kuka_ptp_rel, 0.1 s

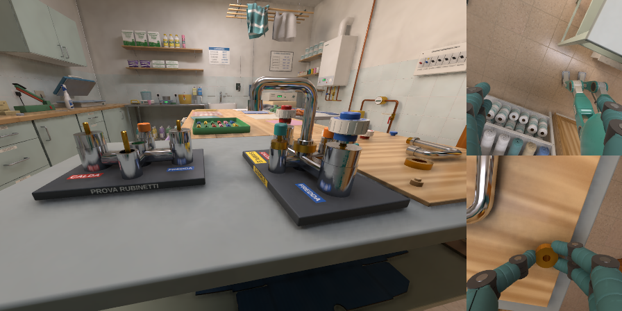R joints 122 130 -128 66 -73 74 -133, 184 -782 895, 0 -4 -100, -4 -100 4, 16, tips 0 -17 145, 12 16 146, -12 17 146. L joints 100 118 -49 124 -56 106 -51, 301 380 1116, 0 0 -100, 0 -100 0, 126, tips 0 75 145, 12 -74 147, -12 -74 147. Torso joints 433. Base. Head -30 20. Camera 184 -47 1009, 81 -47 -34, -50 -87 0

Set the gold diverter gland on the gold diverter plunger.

R: PTP_REL {A1 -1.75, A2 0.94, A3 3.85, A4 2.46, A5 -1.17, A6 1.71, A7 1.86}
R: GRIP(1.6)
L: PTP_REL {A1 -0.01, A2 0.03, A3 -0.02, A4 -0.01, A5 -0.01, A6 -0.02, A7 -0.05}
